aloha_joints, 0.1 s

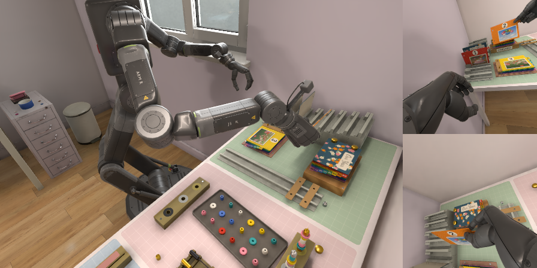R joints -4 55 10 90 54 -46 100, 496 -527 187, 72 52 -46, 28 -82 -50, 0, tips 15 40 124, 17 52 125, 7 45 63, -10 42 56, -22 42 51. L joints 41 21 -58 86 52 -44 16, 491 -41 115, -7 -37 -93, -80 58 -18, 31, tips 15 -24 124, 21 -70 125, 4 -69 125, -12 -70 122, -28 -72 109. Torso joints 393. Base. Camera 1 -998 644, 21 77 -60, 95 -31 -7
[0.716, 0.372, -1.008, 1.503, 0.910, -0.763, 0.279, 0.32, 0.015, -0.024, 0.124, 0.021, -0.070, 0.125, 0.004, -0.069, 0.125, -0.012, -0.070, 0.122, -0.028, -0.072, 0.109, -0.069, 0.956, 0.175, 1.579, 0.943, -0.809, 1.748, 0.00, 0.015, 0.040, 0.124, 0.017, 0.052, 0.125, 0.007, 0.045, 0.063, -0.010, 0.042, 0.056, -0.022, 0.042, 0.051, 0.393, 0.000, 0.000, 0.000]

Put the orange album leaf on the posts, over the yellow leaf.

[0.717, 0.372, -1.008, 1.504, 0.910, -0.764, 0.279, 0.32, 0.015, -0.024, 0.124, 0.021, -0.070, 0.125, 0.004, -0.070, 0.125, -0.012, -0.070, 0.122, -0.028, -0.072, 0.109, -0.061, 0.970, 0.168, 1.601, 1.099, -1.008, 1.848, 0.01, 0.017, 0.050, 0.121, 0.018, 0.042, 0.121, 0.007, 0.045, 0.063, -0.011, 0.043, 0.056, -0.021, 0.041, 0.051, 0.393, 0.000, 0.000, 0.000]
